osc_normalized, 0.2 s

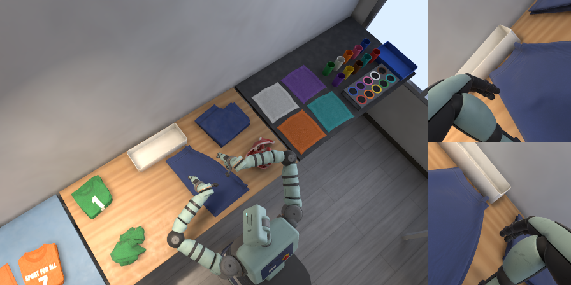R 621 -122 931, 0 0 -100, 100 3 0, 81, tips 13 -11 103, 18 89 104, 4 89 105. L 617 84 908, 1 0 -100, -100 -2 -1, 81, tips 13 10 103, 18 -89 104, 3 -89 105. Base. Camera 230 370 2662, 28 -28 -92, -61 -79 5

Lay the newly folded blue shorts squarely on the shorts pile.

[0.005, 0.011, -0.103, 0.000, 0.000, 0.000, -1.00, 0.000, 0.028, 0.003, 0.000, -0.041, 0.006, -0.006, -0.030, 0.000, 0.002, 0.009, -0.081, 0.000, 0.000, 0.000, -0.91, 0.000, -0.049, 0.005, 0.001, 0.038, 0.007, 0.000, 0.029, 0.000, 0.000, 0.000, 0.000]
